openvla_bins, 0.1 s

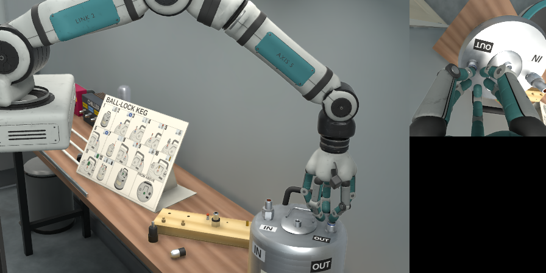R 267 164 1216, -2 93 36, -47 -33 82, 24, tips 0 -20 147, 19 -6 147, 12 16 147, -12 16 147, -19 -6 147. Base. Camera 859, 2 -93 -36

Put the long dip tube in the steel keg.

127 129 128 128 128 128 39 128 128 128 128 128 128 128 128 128 128 128 128 128 128 128 128 128 128
